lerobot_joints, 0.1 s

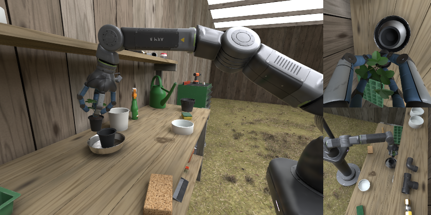R joints 9 54 50 49 136 -69 63, 726 142 973, 35 6 -93, -77 59 -25, 37, tips 0 -26 146, 25 0 145, 0 27 146, -26 0 145. Camera 287 492 1121, 42 -87 -25, -89 -45 4
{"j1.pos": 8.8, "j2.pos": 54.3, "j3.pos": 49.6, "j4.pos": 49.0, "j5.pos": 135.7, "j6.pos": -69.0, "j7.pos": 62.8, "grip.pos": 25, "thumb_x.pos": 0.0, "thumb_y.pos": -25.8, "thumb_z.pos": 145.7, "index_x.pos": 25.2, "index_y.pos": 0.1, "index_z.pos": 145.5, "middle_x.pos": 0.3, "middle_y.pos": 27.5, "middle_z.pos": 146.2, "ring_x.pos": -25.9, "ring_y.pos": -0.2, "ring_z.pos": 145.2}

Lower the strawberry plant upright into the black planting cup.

{"j1.pos": 11.8, "j2.pos": 54.8, "j3.pos": 49.3, "j4.pos": 48.6, "j5.pos": 136.1, "j6.pos": -69.8, "j7.pos": 61.2, "grip.pos": 15, "thumb_x.pos": 0.0, "thumb_y.pos": -24.4, "thumb_z.pos": 145.1, "index_x.pos": 22.4, "index_y.pos": 1.2, "index_z.pos": 144.5, "middle_x.pos": -0.5, "middle_y.pos": 22.2, "middle_z.pos": 144.3, "ring_x.pos": -23.3, "ring_y.pos": -0.4, "ring_z.pos": 144.4}
